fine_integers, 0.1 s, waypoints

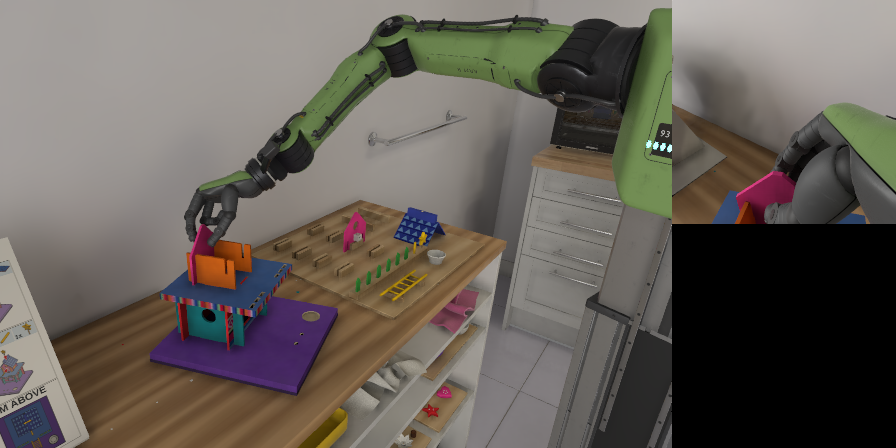R 506 -561 1072, 53 30 -79, 57 -82 6, 17, tips 15 31 124, 23 63 125, 6 63 125, -10 40 66. Base. Camera 809 196 1439, -57 -72 -39, -79 61 3
50572,-56068,107225,-27172,-8773,-9467,1720,1468,3057,12418,2344,6268,12535,649,6285,12524,-1030,4015,6573,0,0,0

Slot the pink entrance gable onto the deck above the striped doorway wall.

50556,-56021,111907,-27173,-8772,-9470,1702,1468,3040,12421,2334,6287,12533,646,6293,12521,-1030,4010,6447,1,0,-2
